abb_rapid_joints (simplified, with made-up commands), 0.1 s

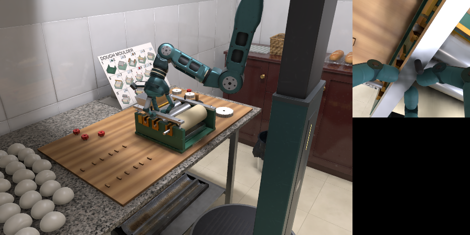R joints -20 2 114 35 -98 124, 360 160 139, -1 -5 -100, -5 -100 5, 22, tips 0 -26 136, 14 8 135, -14 8 135. Torso joints 745. Base. Camera -318 969 644, 53 -72 -44, -81 -58 -1
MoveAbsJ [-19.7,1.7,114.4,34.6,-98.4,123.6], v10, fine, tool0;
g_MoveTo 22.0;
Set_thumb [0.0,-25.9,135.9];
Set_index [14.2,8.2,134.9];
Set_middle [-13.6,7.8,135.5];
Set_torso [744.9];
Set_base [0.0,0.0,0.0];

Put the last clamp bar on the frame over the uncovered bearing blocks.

MoveAbsJ [-20.1,1.6,113.9,34.1,-98.1,123.0], v20, fine, tool0;
g_MoveTo 7.6;
Set_thumb [0.0,-15.1,129.7];
Set_index [11.2,3.2,131.8];
Set_middle [-9.6,0.9,131.2];
Set_base [0.1,0.0,0.0];
